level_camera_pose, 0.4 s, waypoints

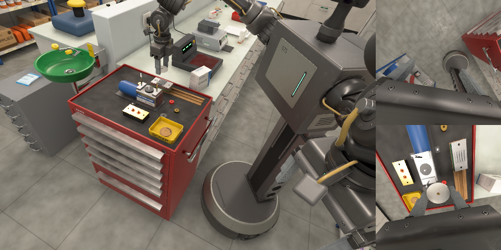R -65 494 814, 1 100 0, 43 0 90, 53. L 220 320 136, 0 100 0, -21 0 98, 110. Camera 1576, 7 72 69, 100 -10 0
R484623454501600500543500590053 L555580284500600500479500598110

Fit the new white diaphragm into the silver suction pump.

R471619451500600500544500590049
